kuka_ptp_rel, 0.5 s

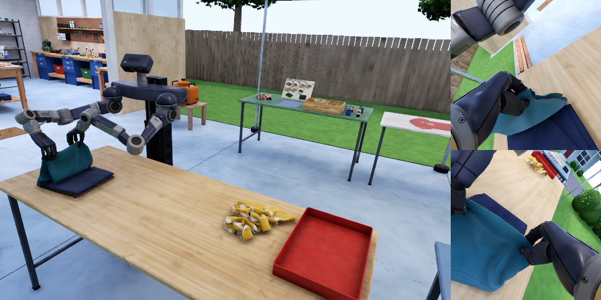R joints 31 82 -64 48 100 -95 -73, 590 -196 981, 0 -4 -100, -2 100 -4, 1, tips 21 45 121, 21 63 126, 5 60 125, -13 55 122, -28 55 109. L joints -9 69 -56 79 69 -78 -14, 401 -198 983, 0 -4 -100, -2 100 -4, 1, tips 11 -44 121, 20 -60 126, 3 -62 126, -12 -57 122, -27 -55 109. Torso joints 545. Base. Camera 1542 1187 1627, -86 -34 -37, -38 92 4

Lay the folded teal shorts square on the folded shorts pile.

R: PTP_REL {A1 -3.04, A2 -2.56, A3 -1.45, A4 2.65, A5 -3.20, A6 3.84, A7 3.42}
R: GRIP(0.0)
L: PTP_REL {A1 7.13, A2 -6.61, A3 -1.11, A4 6.99, A5 -1.31, A6 0.78, A7 -2.72}
L: GRIP(0.0)
